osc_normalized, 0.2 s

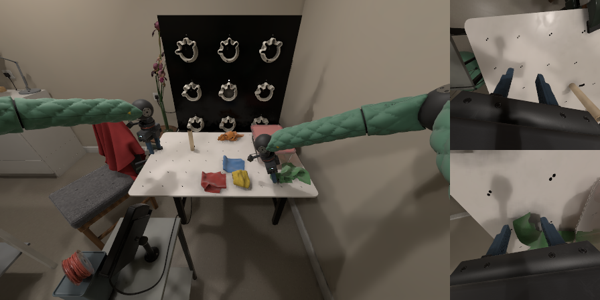R 751 -220 36, 1 -34 -94, 100 4 -1, 60. L 804 382 150, 0 0 -100, 96 -27 0, 44. Base. Head 2 36. Camera 152 5 637, 80 3 -60, 4 -100 0

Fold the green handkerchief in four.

[0.001, -0.001, -0.071, 0.000, 0.000, 0.000, -0.09, 0.000, 0.002, -0.001, 0.000, 0.000, 0.000, 0.19, 0.000, 0.000, 0.000, 0.000, 0.000]
